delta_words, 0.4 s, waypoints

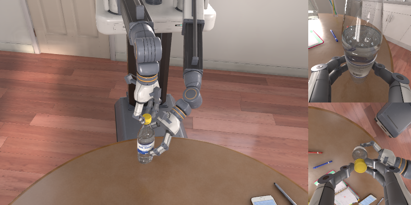R -1 598 622, 0 100 0, 57 0 82, 21, tips 0 -19 145, 12 19 146, -12 20 146. L 5 752 628, -67 50 -55, -63 0 78, 48, tips 0 33 145, 12 -33 146, -12 -31 146. Camera 819, 3 65 76, 100 -4 0

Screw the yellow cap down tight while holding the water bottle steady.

R up 1 tipaway 0 close 15t500531483i500475489m500475489 L right 0 close 15t500483495i500513497m500513497
